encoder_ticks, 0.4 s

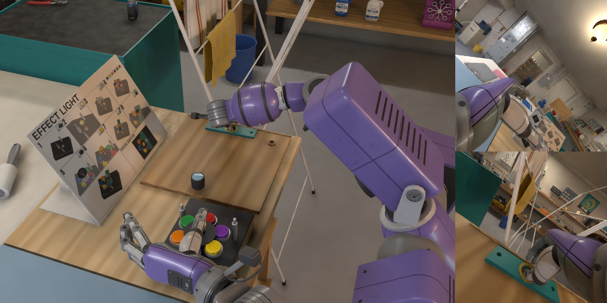R joints 133 40 -124 60 58 -89 114, 625 -494 27, 0 -31 -95, 1 -95 31, 18, tips 15 31 124, 23 65 125, 6 64 125, -10 40 66. L joints 80 48 19 126 72 -81 97, 481 253 405, 47 -88 -8, -88 -47 -4, 96, tips 15 12 123, 21 -106 124, 4 -106 125, -13 -107 122. Torso joints 327. Base. Camera 210 722 986, 26 -72 -64, -94 -33 -1
3557,2506,639,2735,2709,1030,3343,18,15,31,124,23,65,125,6,64,125,-10,40,66,2954,2589,2263,3482,2868,1126,3150,96,15,12,123,21,-106,124,4,-106,125,-13,-107,122,327,0,0,2048

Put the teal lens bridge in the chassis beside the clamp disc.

3556,2486,656,2776,2712,984,3381,22,14,27,124,24,65,125,6,64,125,-10,40,66,2954,2589,2263,3482,2868,1126,3150,96,15,12,123,21,-106,124,4,-106,125,-13,-107,122,327,0,0,2048
